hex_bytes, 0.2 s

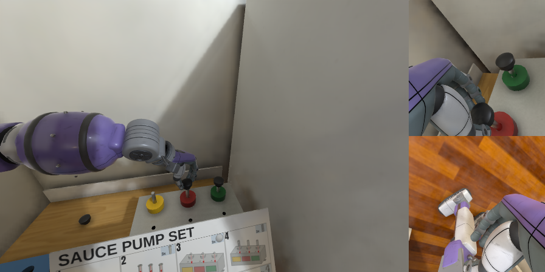R 187 860 -250, -28 51 82, -23 79 -57, 30, tips 15 25 124, 21 69 125, 4 69 126, -12 70 122. L -58 331 331, 0 100 1, -55 1 -84, 28, tips 15 -24 124, 24 -67 125, 6 -66 125, -10 -43 55. Base. Camera 1332, 0 45 89, 100 0 0

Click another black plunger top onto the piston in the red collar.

800800800800800800B10800800800800800800800800800800800800800800800800800800DEB800800800800800800800800800800800800800800800
